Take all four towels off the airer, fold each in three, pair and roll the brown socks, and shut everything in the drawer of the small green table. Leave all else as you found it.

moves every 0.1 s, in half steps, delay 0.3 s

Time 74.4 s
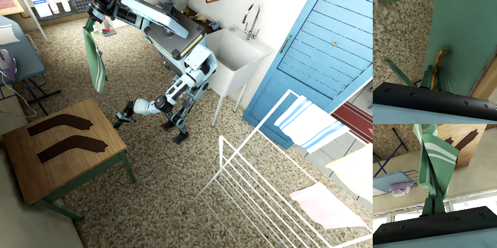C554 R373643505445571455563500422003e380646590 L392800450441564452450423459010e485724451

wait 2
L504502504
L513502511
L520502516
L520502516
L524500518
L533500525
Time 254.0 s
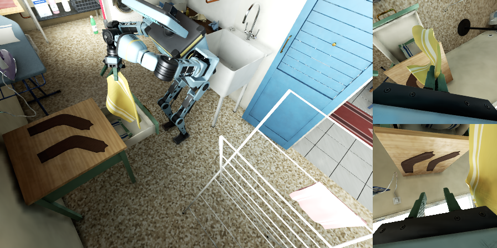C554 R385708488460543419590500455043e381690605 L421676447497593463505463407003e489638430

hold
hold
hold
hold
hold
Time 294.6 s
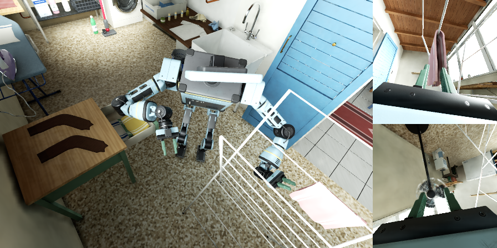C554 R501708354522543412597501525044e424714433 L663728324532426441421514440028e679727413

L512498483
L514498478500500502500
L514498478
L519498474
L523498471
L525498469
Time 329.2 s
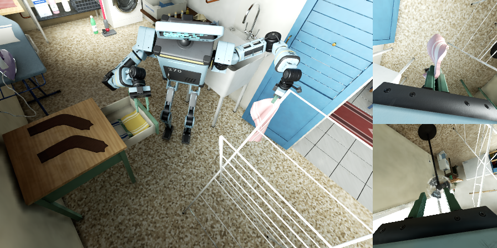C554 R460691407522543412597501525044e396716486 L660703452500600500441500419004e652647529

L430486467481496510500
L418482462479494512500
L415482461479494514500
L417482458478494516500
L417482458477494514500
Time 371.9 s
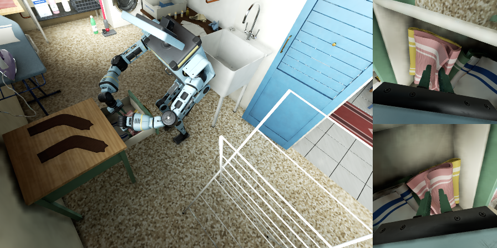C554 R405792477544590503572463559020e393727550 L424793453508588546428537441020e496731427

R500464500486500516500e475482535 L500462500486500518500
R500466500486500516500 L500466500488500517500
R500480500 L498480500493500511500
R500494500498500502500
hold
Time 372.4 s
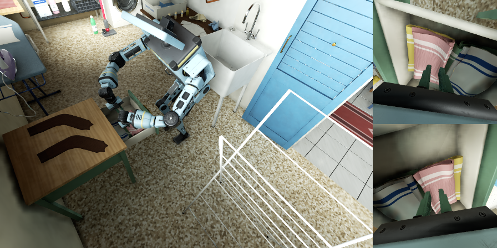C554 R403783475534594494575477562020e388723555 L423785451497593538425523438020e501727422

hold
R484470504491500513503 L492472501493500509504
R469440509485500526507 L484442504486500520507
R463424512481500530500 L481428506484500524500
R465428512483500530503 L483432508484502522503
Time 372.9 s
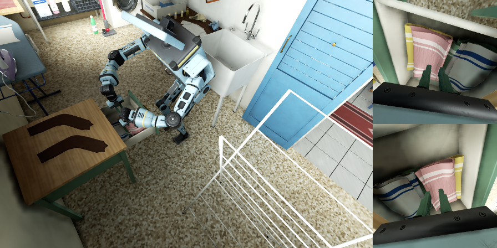C554 R403781475530595491576482562020e387722557 L422783451493593535424517438020e503726420

R465426512483500528500 L481432506484502522500
R463430512483502526500 L479436508486500522500
R451452509486514516500 L473454515495496515500
R438474506486528503503e490484535 L464472524503492508504
R430486505488534497500 L459484528507490505500
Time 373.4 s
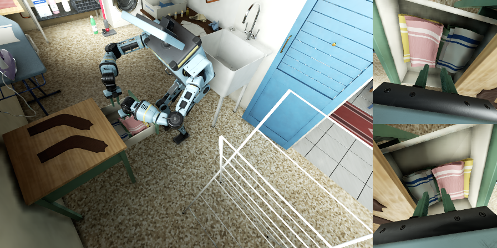C554 R394763478504597475577512563030e380713568 L418766452474594522422493438030e505721416

R430486505488534497500 L457484531509492505500e465496516
R432486507488534497500 L459484530508492503500
R432486507488534497504 L461484530506490503503
R430486507488534497500 L459484528507490505500
R430486507487534495500 L459482528507490505500
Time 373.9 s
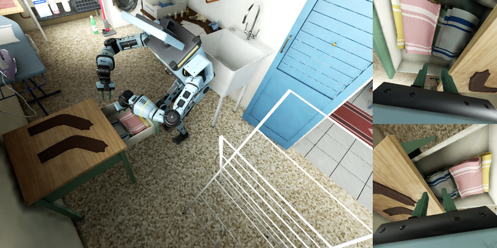C554 R378754480491593464588524541033e378709577 L408757459465591521427487432034e499719418

R431486509487534495500 L459482528507492505500
R432486507488534497503 L459484528506492503503
R430486507488534499500 L461484528508490503500
R430484507488534497500 L461482528509490505500
R431484509488534497500 L459482528507490505500
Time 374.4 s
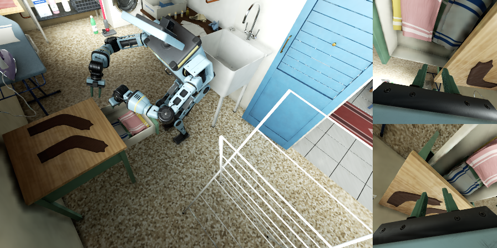C554 R359750482482589457597523508037e377709582 L397753467459588523434489426037e490719424

R431484509486534497503 L459482528507492505504
R431486509486534497500 L461482530507492505500
R431486509488534497500e497490492 L461484528507490505500
R432486507488534497500 L459484528507490505500
R431484509488534499504 L459484528508490503503
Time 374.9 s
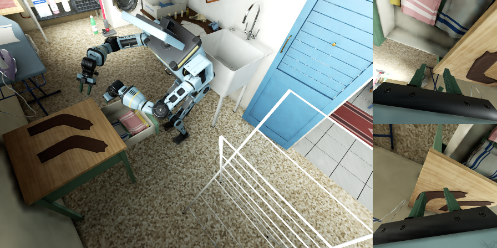C554 R341746484471584455595519474043e377709583 L386748474454585526441492420044e481718431

R433486511488534497500 L459482528506490503500e473486527
R433484509488534497500 L459482528507490505500e473484527
R431484509488534497500 L461482528507492505500
R431484511488534499503 L461482528507492505504
R433486511488534497500 L461484528507490505500
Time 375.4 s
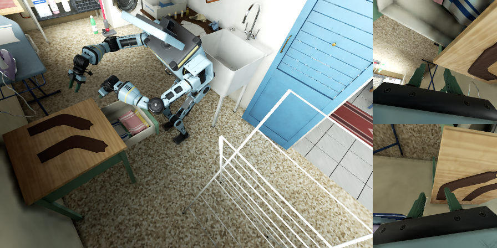C554 R322742487459580456582511444047e377708580 L375744482449582527449496414047e474716439

R437486511488532497500 L463484526507490505500
R460492506494520499500 L475490515
hold
hold
L502500500502500500500
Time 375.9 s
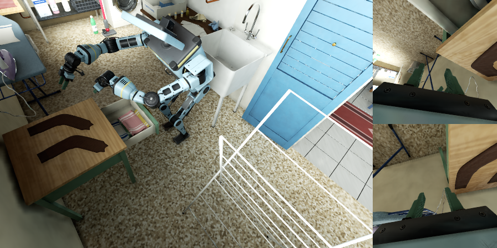C554 R303738490449577462560501420050e377705572 L365739490443577527456499410051e467713448

R500500500
L500500500
hold
hold
R500506500 L500506500e498510504
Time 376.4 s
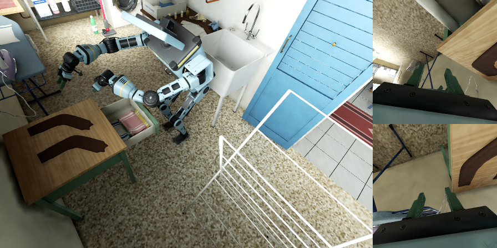C554 R302738490448577463558500419050e377705571 L364739490442577528457500410051e466713449

R500522498e503540494 L500520500e499538512
R500540500e507572489 L500538502e498566518
R502554500e509584487 L500552500e498576520
R500550500500500500500e507574489 L500550500e498570518
R500544498e505564489 L500544500500500500500e497560514
R500538498e503558492 L500540500e497554510
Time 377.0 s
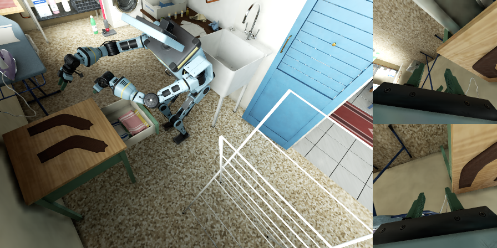C554 R302743490448577463558500419050e378713570 L364743491443577528457500410051e466720451

R500534500e501558492 L498534500e495552509
R500532500e501560490 L500532500e493556511
R500522498e501558488 L500522500e493552511
R500506500e505536487 L500508500e495532511
L500498500498500500500e499508508
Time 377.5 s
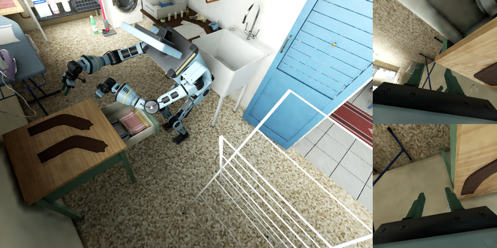C554 R302755490448577463558500419050e380730567 L364755491443577528457501410051e466737454

hold
hold
hold
B501500501
B509501505
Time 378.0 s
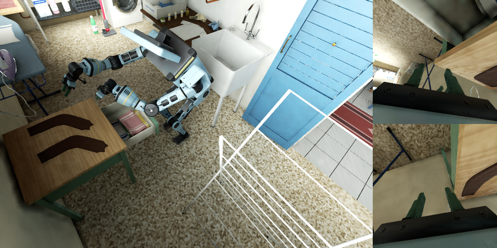C554 R302756490448577463558500419050e380738565 L364757491442577528457500410051e465744457

B523504512
R498506496500500500500 B539507519
B550509525
R498504496 B556509528
B556509528
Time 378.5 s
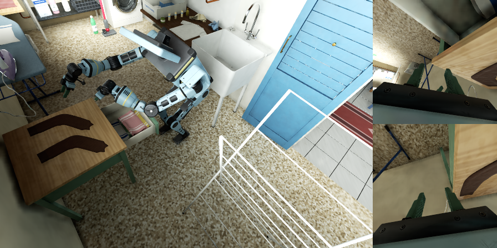C554 R300756484448576462559500420050e377738560 L362757486442577526458499409051e463744453

B552509526
R500500500 B544508523
B532506517
B516503508
hold
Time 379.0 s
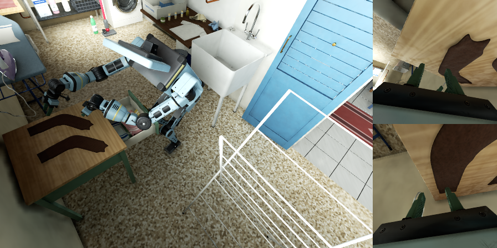C554 R288757440452577457567500426050e358738524 L350758448440577521467500405051e454744426

hold
hold
hold
hold
hold
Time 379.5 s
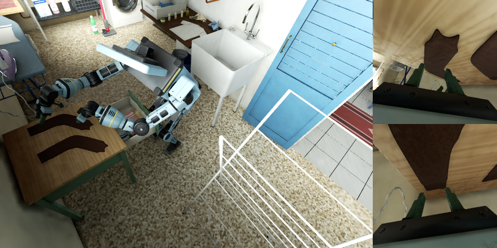C554 R286757427453576455569500428050e353738513 L348757437439577519470500405051e452744418

R500502500 L500502500
R502518498 L500516496
R502534496 L501532494
R502542496 L501540492
R504540496 L501536494500498502500
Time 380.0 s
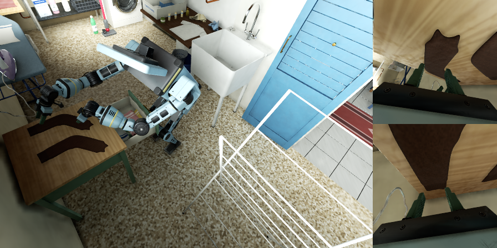C554 R286757427453576455569500428050e353738513 L347758437439577519470500405051e452744418

R502524498 L500522496
hold
R500500500
hold
hold
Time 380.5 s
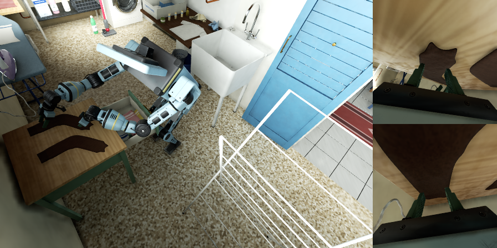C554 R287766426453576455569500428050e355742513 L348766435438577518471500404051e455748418

hold
R500502500 L500502500
R500504500 L500504500
R500506500 L500506500
R500506500 L500506500
R500506500 L502506500
R500506500 L502506500
R502506500 L500506500
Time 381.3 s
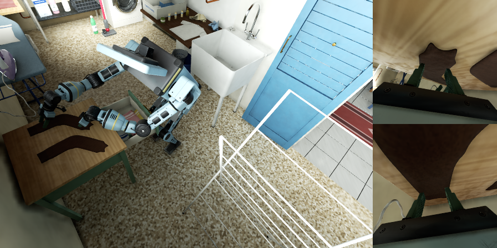C554 R287767426453576455569500428050e355742513 L347767435438577518471500404051e455748418

R502506500 L500506500
R500506500 L500506500502502500500
R500506500500498498500 L500506500
R500506500 L500506500500500500500
R500506500500500500500 L500506500
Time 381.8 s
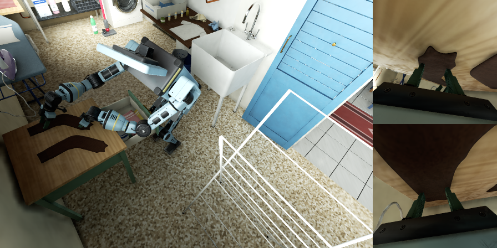C554 R287768426453576455569500428050e355743513 L348768435438577518471500404051e455749418

R500510502 L500508500
R500500500 L500500500
hold
hold
hold
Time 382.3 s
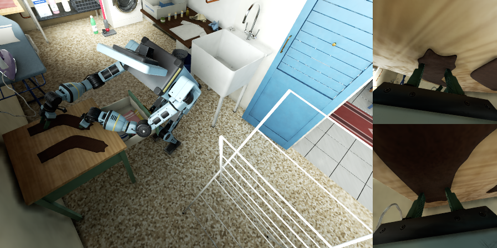C554 R287769426454576455570500428050e355743513 L348769435438576519471500404051e455750419

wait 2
R500502502
R500504502 L500502500
L500506500
R500506500 L500508500
R500508500 L500510500
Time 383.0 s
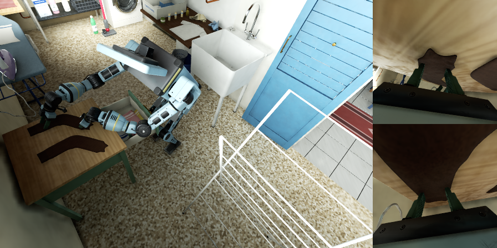C554 R287769426454577455570500428050e355743513 L348769435439577519471500404051e455750419

hold
R500508500502500498496 L500510500500500498496
R500510500
L500508500502500498497
R500510500500500500500
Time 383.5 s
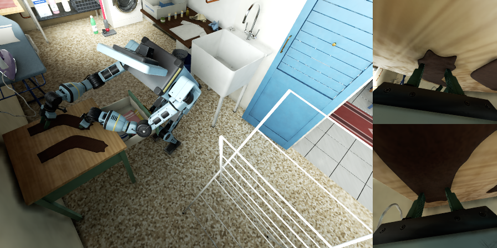C554 R287769426454576455570500428050e355743513 L348770435438576519471500404050e456750419

hold
L500510500500500498500
hold
hold
L500508500500500498503
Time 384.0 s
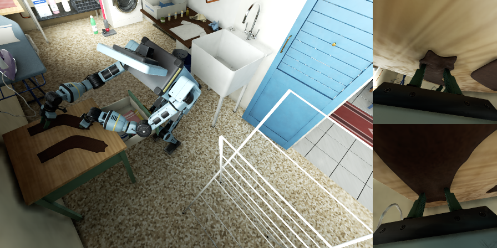C554 R287769426454576455570500428046e355744513 L348770435438576519471500404044e456750419

hold
L500510498502500498497
hold
hold
L500508500500500498500
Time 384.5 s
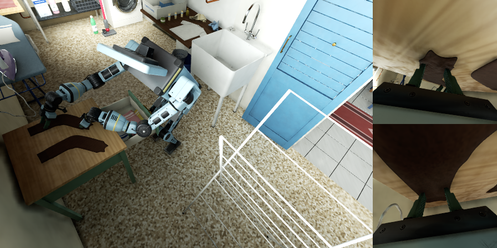C554 R287769426454576455570500428046e355744513 L348770435438576519471500404045e456750419

hold
L500510498
L500510498500500498503
R498512500
L500508498500500498497
hold
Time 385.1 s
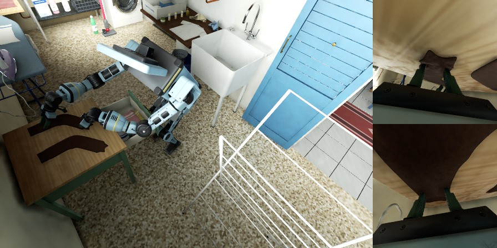C554 R287769426454576455570500428046e355744513 L348770435438576519470500405044e456750419

L500510498
R500510500
hold
hold
L500508498502500498503
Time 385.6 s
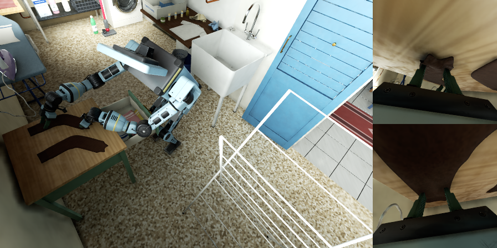C554 R287769426454576455570500428046e355744513 L348770435438576519470500405044e456750419

hold
L500510498500498498497
R498512500
hold
hold
R500510500
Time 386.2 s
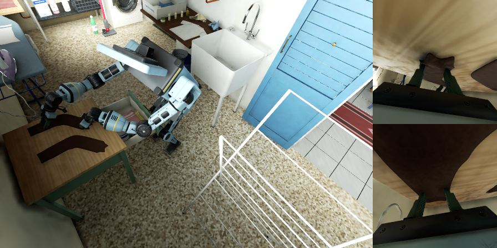C554 R287769426454576455570500428046e355744513 L348770435438576519471500404044e456750419

hold
hold
R500512500 L500508500500500498503
hold
L500510498500500498497
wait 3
R500510500
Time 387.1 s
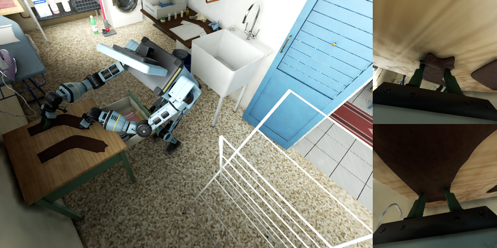C554 R287769426454576455570500428046e355744513 L348770435438576519471500404044e456750419

hold
L500508498502500498503
R500512500
L500510498
L500510498500500498497
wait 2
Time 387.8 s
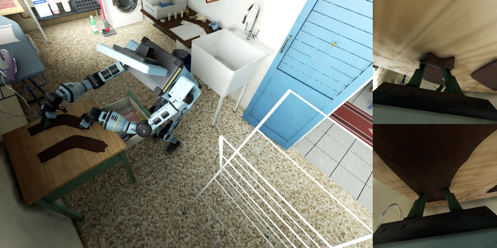C554 R287769426454576454570500428046e355744513 L348769435438576520470500405047e456750419

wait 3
R500510500502500498496 L500508498500500498497
hold
L500510500
R498512500502500498497
hold
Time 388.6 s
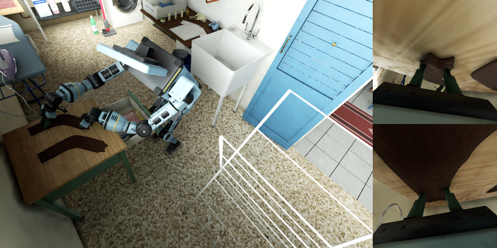C554 R287769426454576455570500428044e355744513 L348770435438576519470500405041e456750419

hold
R500510500502500500497 L500510498502500496497
hold
L500510500500498498500
L500508500500498498497
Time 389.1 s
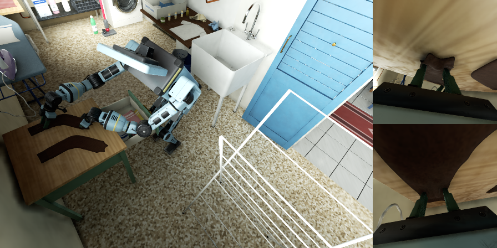C554 R287769426454576455570500428039e355743513 L348770435438576519470500405041e456750419

hold
L500510498
R500510500500500498497 L500510498500500498497
hold
R498512502502500498497
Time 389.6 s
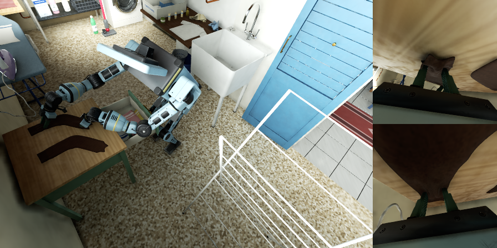C554 R287769426454576455570500428037e355743513 L348770435438576519471500404035e456750419

hold
hold
L500508500
R500510500502500500497 L500510500500500498497
R500510500502500500508 L500510500500500498497
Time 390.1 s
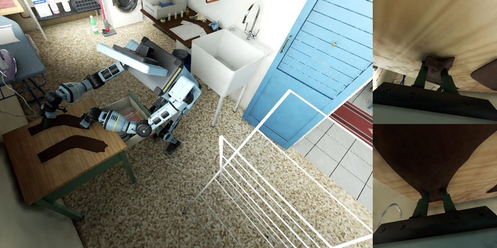C554 R287769426454576455570500429031e355743513 L348770435438576519471500404032e456750419

L500508498502500498497
hold
L500510498500500498500
hold
R498512500500500498496 L500510498500500498497
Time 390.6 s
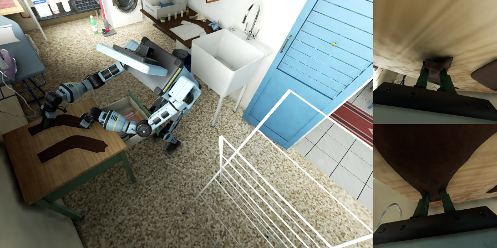C554 R287769426454576455570500429029e355743513 L348770435438576519471500404027e456750419

L500510498500500498508
hold
hold
R500510502
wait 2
L500508498
R498512500
hold
L500510498
hold
R500510500
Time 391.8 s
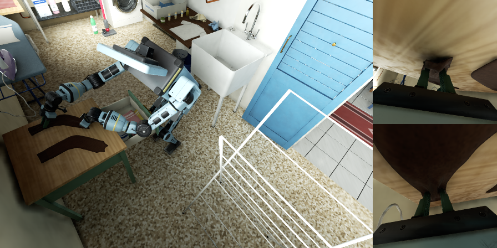C554 R287769426454576454570499429025e355744513 L348770435438576519470500405025e456750419

hold
hold
hold
hold
R498512500
hold
L500508498
hold
R500510500 L500510498
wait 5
R498512500
hold
L500508498
hold
R500510500 L500510498
hold
hold
hold
hold
R498512500
hold
hold
hold
hold
R500510500
hold
L500508498
hold
R498512500
L500510498
hold
hold
R500510500
R500510500502500500496 L500510498500500498496
hold
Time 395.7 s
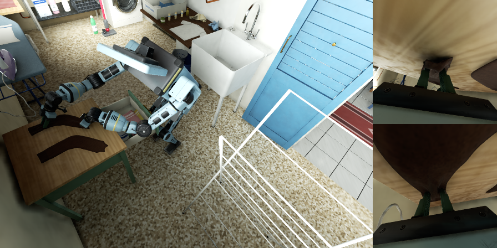C554 R287769426454576454570499429025e355744513 L348770435438576519470500405025e456750419

R498512500502500498497
hold
L500508500
hold
L500510500
R498510502
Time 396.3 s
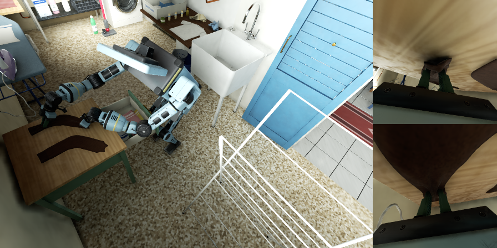C554 R287769426454576454570500429018e355743513 L348770435438576519470500405021e456750419

R498510500502502500503
hold
hold
R500510500500500498497
hold
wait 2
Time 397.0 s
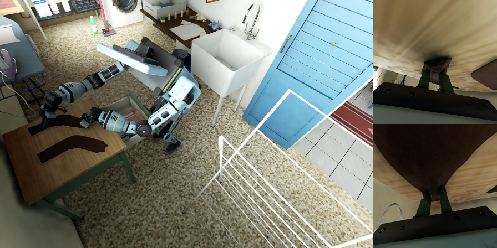C554 R287769426453576455570500428021e355743513 L348770435438576519470500405021e456750419

L500508498
R498512502
R498512502502500500503
L500510500
R500512500502500498500
R500510500502500498497
hold
R500512500
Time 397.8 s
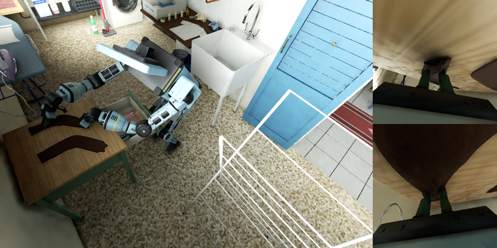C554 R287769426453576455570500428021e355744513 L348770435438576519470500405021e456750419

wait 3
R500510500502500498503
L500508498
hold
R500510500502500498497
L500510500
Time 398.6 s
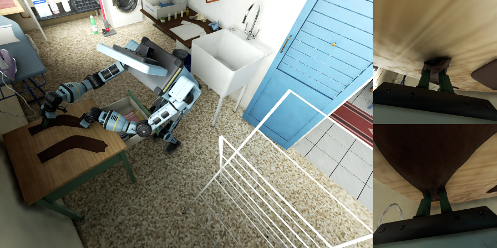C554 R287769426454576455570500428021e355744513 L348770435438576519470500405021e456750419

hold
hold
hold
hold
L500508498
hold
hold
L500510500
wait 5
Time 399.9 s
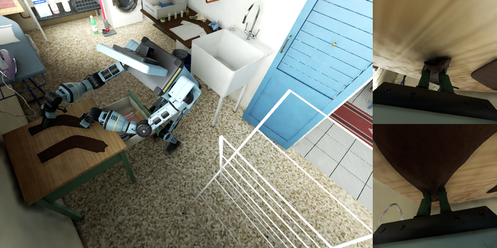C554 R287769426454577455570500428018e355743513 L348770435438576519470500405021e456750419

L500508498
hold
hold
L500510500
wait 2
R498512500500500500497 L500510498502500498496
hold
R500510502 L500508498500498498497
R498510502502500498500
L500510500500500498500
R500512500
R500512500502500500492 L500510500500500498493
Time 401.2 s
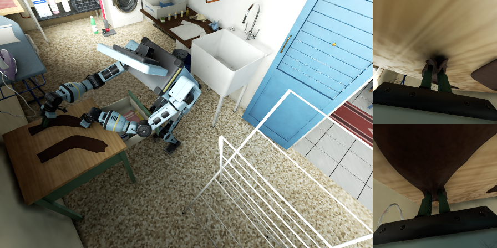C554 R287769426453576455570500428016e355744513 L348770435438576519470500404014e456750419

R498510500502500498492 L500510500500500498493
R498512500502500498494 L500510498500500498495
hold
hold
R500510500
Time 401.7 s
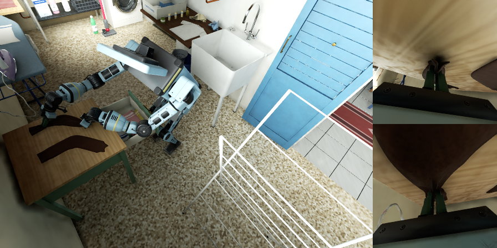C554 R287769426454576455570500428006e355743513 L348770435438576519470500404005e456750419

R500510500502500498490
L500508498
hold
hold
L500510498
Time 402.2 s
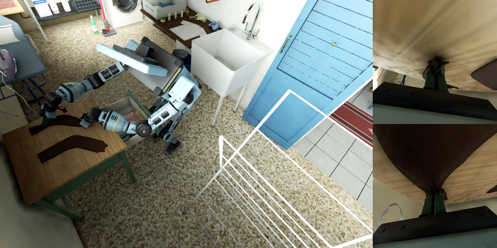C554 R287769426454577455570500428004e355743513 L348770435438576519470500405004e456750419

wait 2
R500494498 L502492496
R501478494 L503476494502498496500
R503464492 L503462492
R505458491 L505460493
R507462491 L507464489
R508466485 L511468487
R512472485500500502500 L512470485500498500500
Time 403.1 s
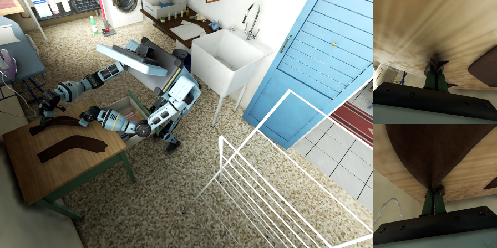C554 R288764425455577455570500429004e355741512 L348764434439577519471501404004e455748418

R512470483 L512470485
R512470483 L512468485
R514472482 L514472482
R518482478 L518482478
R521490474 L522492476
